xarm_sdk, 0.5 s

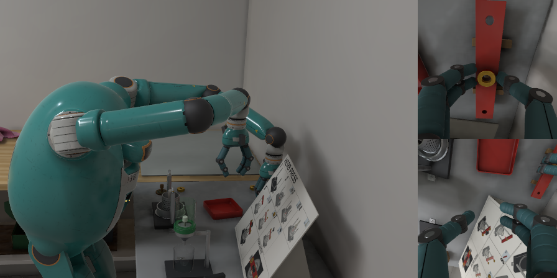R 451 71 998, 0 0 -100, 82 58 0, 37, tips 0 -27 145, 12 26 146, -12 26 146. L 577 225 837, 0 1 -100, 96 29 0, 26, tips 0 21 144, 12 -22 146, -12 -22 146. Base. Camera 535 -1580 1655, -10 94 -32, 99 12 5
right.set_servo_cartesian([451.3, 71.2, 997.7, 179.8, -0.1, 125.3])
right.set_gripper_position(247)
right.move_thumb(0.0, -27.5, 145.1)
right.move_index(11.5, 26.0, 146.0)
right.move_middle(-11.5, 26.5, 146.4)
left.set_servo_cartesian([576.6, 224.5, 837.4, 180.0, -0.7, 106.7])
left.set_gripper_position(174)
left.move_thumb(0.0, 20.7, 144.5)
left.move_index(11.5, -22.3, 146.1)
left.move_middle(-11.5, -22.3, 146.0)
base.move(0.0, 0.0, 0.0)

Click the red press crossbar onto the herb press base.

right.set_servo_cartesian([480.2, 43.8, 997.6, 179.8, -0.1, 125.3])
right.set_gripper_position(252)
right.move_thumb(0.0, -27.6, 145.0)
right.move_index(11.5, 26.2, 145.9)
right.move_middle(-11.5, 26.9, 146.4)
left.set_servo_cartesian([493.0, 201.6, 891.4, 180.0, -0.3, 108.6])
left.set_gripper_position(74)
left.move_thumb(0.0, -4.0, 133.5)
left.move_index(11.5, -2.3, 139.1)
left.move_middle(-11.5, -2.4, 139.1)
base.move(-0.2, -0.1, 0.0)
